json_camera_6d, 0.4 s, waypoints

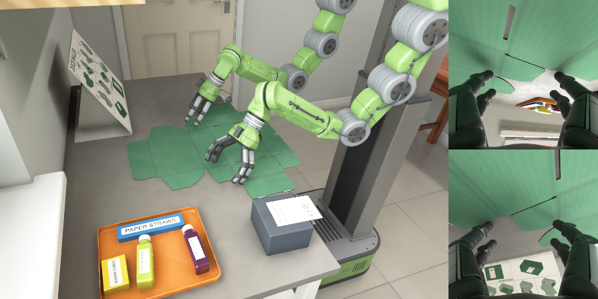R -115 -135 1220, -54 71 45, -4 52 -86, 100, tips 18 -58 146, 18 58 147, -18 58 147, -18 -58 147. L 2 57 964, -51 84 18, 66 52 -54, 102, tips 19 60 147, 18 -58 146, -18 -58 147, -18 58 146. Base. Camera 1506, 3 -80 -59
{"right": {"position": [-0.115, -0.135, 1.220], "rotation": [0.840, 0.481, 0.251, -0.040, 0.517, -0.855], "gripper": 0.100, "thumb": [0.018, -0.058, 0.146], "index": [0.018, 0.058, 0.147], "middle": [-0.018, 0.058, 0.147], "ring": [-0.018, -0.058, 0.147]}, "left": {"position": [0.002, 0.057, 0.964], "rotation": [0.545, 0.153, 0.825, 0.664, 0.522, -0.535], "gripper": 0.102, "thumb": [0.019, 0.060, 0.147], "index": [0.018, -0.058, 0.146], "middle": [-0.018, -0.058, 0.147], "ring": [-0.018, 0.058, 0.146]}, "base": [0.000, 0.000, 0.000]}

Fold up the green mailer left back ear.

{"right": {"position": [-0.120, -0.136, 1.219], "rotation": [0.845, 0.481, 0.231, -0.057, 0.511, -0.858], "gripper": 0.101, "thumb": [0.019, -0.060, 0.146], "index": [0.018, 0.058, 0.147], "middle": [-0.018, 0.058, 0.147], "ring": [-0.018, -0.058, 0.147]}, "left": {"position": [-0.005, 0.057, 0.964], "rotation": [0.549, 0.147, 0.823, 0.660, 0.527, -0.535], "gripper": 0.100, "thumb": [0.019, 0.057, 0.147], "index": [0.018, -0.058, 0.146], "middle": [-0.018, -0.058, 0.146], "ring": [-0.018, 0.058, 0.146]}, "base": [0.000, 0.000, 0.000]}
